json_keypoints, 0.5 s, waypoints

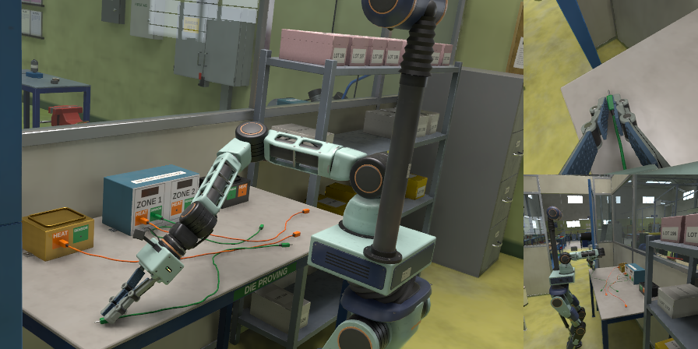R 348 561 844, 23 67 -71, 95 -33 0, 11. Base. Camera -567 1318 1515, 56 -78 -27, -79 -61 11
{"arm": {"points": [320.2, 480.3, 928.6, 333.2, 565.6, 843.7, 362.4, 555.5, 843.7]}, "base": [0.0, 0.0, 0.000]}

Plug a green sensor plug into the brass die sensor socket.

{"arm": {"points": [333.8, 468.8, 980.0, 371.3, 545.7, 895.2, 388.1, 534.9, 895.2]}, "base": [0.2, 0.0, 0.000]}
